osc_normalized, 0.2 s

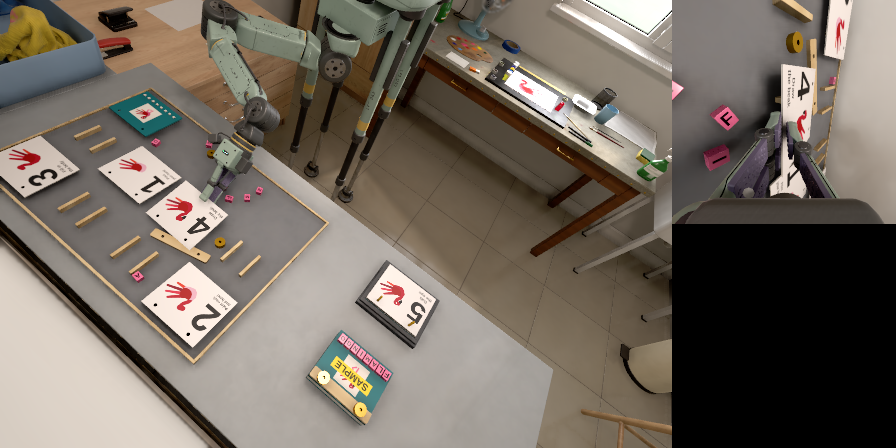R 830 61 828, 75 0 -66, 66 -1 75, 5. Base. Camera 1180 486 1554, -58 -14 -80, -56 79 26

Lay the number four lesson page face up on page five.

[-0.004, 0.019, 0.242, -0.002, -0.046, -0.001, 1.00, 0.000, 0.000, 0.000]
